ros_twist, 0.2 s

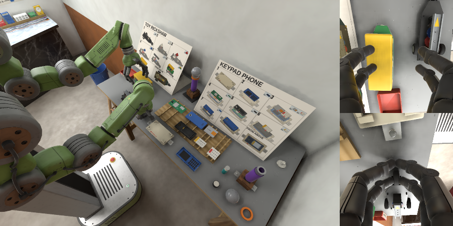R 439 -31 25, 0 31 -95, -100 1 0, 0, tips 18 -7 146, 18 6 146, -18 11 146, -18 -12 146. L 531 141 114, 1 -25 -97, -100 1 -1, 73, tips 18 44 146, 18 -45 147, -18 -44 147, -18 45 147. Base. Camera 255 -529 721, 35 47 -81, 79 -61 -1

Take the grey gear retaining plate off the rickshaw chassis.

right_twist: {linear: {x: -0.001, y: -0.002, z: 0.000}, angular: {x: 0.00, y: 0.00, z: 0.00}}
right_gripper: {position: 0.000}
right_thumb: {thumb_x: 0.000, thumb_y: 0.000, thumb_z: 0.000}
right_index: {index_x: 0.000, index_y: 0.000, index_z: 0.000}
right_middle: {middle_x: 0.000, middle_y: 0.000, middle_z: 0.000}
right_ring: {ring_x: 0.000, ring_y: 0.000, ring_z: 0.000}
left_twist: {linear: {x: -0.181, y: -0.082, z: -0.007}, angular: {x: 0.51, y: 0.01, z: 0.01}}
left_gripper: {position: 0.073}
left_thumb: {thumb_x: 0.000, thumb_y: 0.000, thumb_z: 0.000}
left_index: {index_x: 0.000, index_y: 0.000, index_z: 0.000}
left_middle: {middle_x: 0.000, middle_y: 0.000, middle_z: 0.000}
left_ring: {ring_x: 0.000, ring_y: 0.000, ring_z: 0.000}
cmd_vel: {linear: {x: 0.000, y: 0.000}, angular: {z: 0.00}}
